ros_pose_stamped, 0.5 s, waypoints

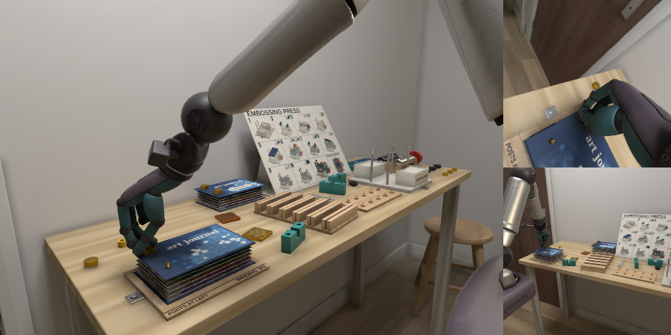R 564 221 66, -1 0 -100, 84 55 0, 0, tips 25 52 118, 23 57 126, 5 40 116, -10 43 56, -22 42 50. Base. Camera 84 433 298, 71 -67 -21, -69 -72 -3
pose: {position: {x: 0.5640, y: 0.2211, z: 0.0656}, orientation: {x: -0.475, y: -0.880, z: 0.000, w: 0.003}}
gripper: {position: 0.0000}
thumb: {thumb_x: 0.0254, thumb_y: 0.0518, thumb_z: 0.1178}
index: {index_x: 0.0231, index_y: 0.0575, index_z: 0.1257}
middle: {middle_x: 0.0050, middle_y: 0.0398, middle_z: 0.1161}
ring: {ring_x: -0.0102, ring_y: 0.0431, ring_z: 0.0558}
little: {little_x: -0.0219, little_y: 0.0420, little_z: 0.0503}
base: {forward: 0.0000, left: 0.0000, turn_left: 0.000}

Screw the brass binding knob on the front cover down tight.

pose: {position: {x: 0.5662, y: 0.2167, z: 0.0637}, orientation: {x: -0.475, y: -0.880, z: 0.002, w: 0.002}}
gripper: {position: 0.0001}
thumb: {thumb_x: 0.0170, thumb_y: 0.0389, thumb_z: 0.1190}
index: {index_x: 0.0225, index_y: 0.0602, index_z: 0.1249}
middle: {middle_x: 0.0060, middle_y: 0.0582, middle_z: 0.1233}
ring: {ring_x: -0.0102, ring_y: 0.0421, ring_z: 0.0595}
little: {little_x: -0.0210, little_y: 0.0395, little_z: 0.0540}
base: {forward: -0.0002, left: -0.0002, turn_left: 0.000}
